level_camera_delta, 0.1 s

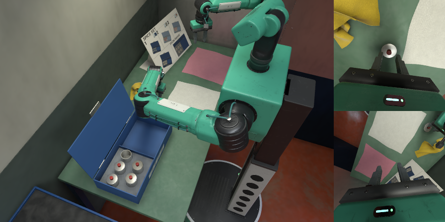R 177 915 1232, 0 100 -1, -95 0 -31, 44. L -72 1217 1072, 0 100 -1, 93 0 -37, 36. Base. Camera 2135, -1 78 62, 100 1 0

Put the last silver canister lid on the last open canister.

R500500500500500500500 L499518498 B500500500
